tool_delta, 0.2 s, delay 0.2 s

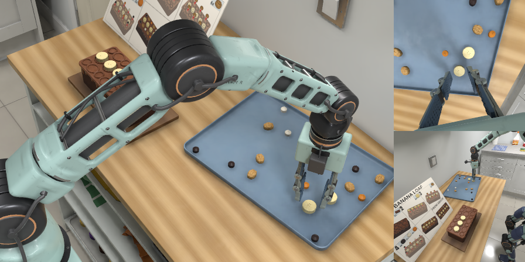R 250 1013 780, 0 100 0, 92 0 -39, 41. Base. Camera 1066, 0 72 69, 100 0 0

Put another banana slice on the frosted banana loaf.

R500500518500500500500 B500500500
